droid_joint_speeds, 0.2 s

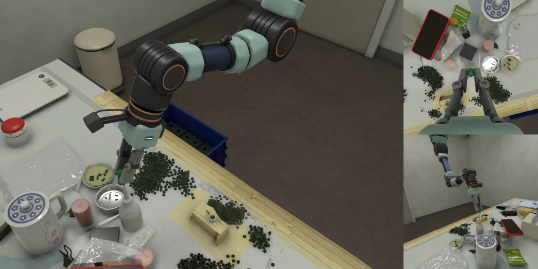R joints 71 23 83 -4 -82 9, 174 -546 189, 7 -42 -90, -99 -17 0, 15. Torso joints 366. Base. Camera 647 -597 739, -65 30 -70, 41 91 1

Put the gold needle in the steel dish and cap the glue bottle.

[0.00, -0.02, -0.12, 0.00, 0.14, 0.01, 1.00, 0.000, 0.000, 0.000, 0.00]
